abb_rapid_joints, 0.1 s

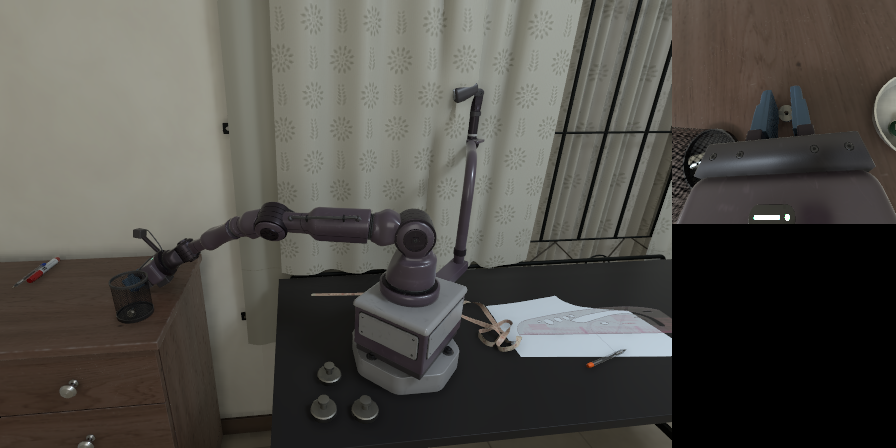R joints -31 85 -31 40 -65 -27 -95, 653 304 100, 66 55 -50, 64 -77 0, 19. Camera -315 661 607, 58 -73 -36, -78 -62 1
MoveAbsJ [-31.1,85.1,-30.6,39.8,-64.8,-26.6,-95.0], vmax, fine, tool0;
g_MoveTo 18.8;

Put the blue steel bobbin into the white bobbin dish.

MoveAbsJ [-31.7,81.4,-30.6,44.3,-63.2,-26.6,-96.7], vmax, fine, tool0;
g_MoveTo 12.8;
